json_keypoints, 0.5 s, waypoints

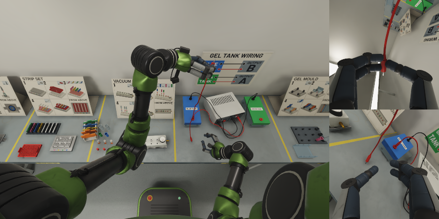R 433 -245 977, 76 35 -55, 65 -51 57, 25, tips 0 -22 145, 12 21 146, -12 21 146. L 501 -167 1468, -5 -96 -27, 96 3 -27, 4, tips 0 11 128, 12 -10 130, -12 -11 130. Base. Head 0 57. Camera 103 -1 1828, 54 0 -84, 0 -100 0
{"right": {"points": [341.8, -286.8, 1043.4, 417.9, -233.4, 964.2, 447.4, -256.4, 990.0], "thumb": [0.0, -21.7, 145.3], "index": [11.5, 20.9, 146.5], "middle": [-11.5, 20.7, 146.4]}, "left": {"points": [506.8, -51.7, 1500.6, 512.6, -166.6, 1464.4, 489.8, -167.3, 1470.9], "thumb": [0.0, 10.6, 128.2], "index": [11.5, -9.6, 130.2], "middle": [-11.5, -11.1, 130.1]}, "base": [0.0, 0.0, 0.000], "head": [0.000, 1.001]}

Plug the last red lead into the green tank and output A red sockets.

{"right": {"points": [325.4, -267.5, 993.4, 399.0, -206.6, 917.2, 428.9, -235.2, 937.0], "thumb": [0.0, -22.0, 145.4], "index": [11.5, 21.3, 146.6], "middle": [-11.5, 21.1, 146.5]}, "left": {"points": [508.4, -33.7, 1496.7, 512.2, -148.6, 1460.9, 493.0, -149.2, 1466.3], "thumb": [0.0, 0.8, 122.0], "index": [11.5, -1.3, 124.8], "middle": [-11.5, -2.6, 125.4]}, "base": [0.0, 0.1, 0.000], "head": [0.001, 1.001]}
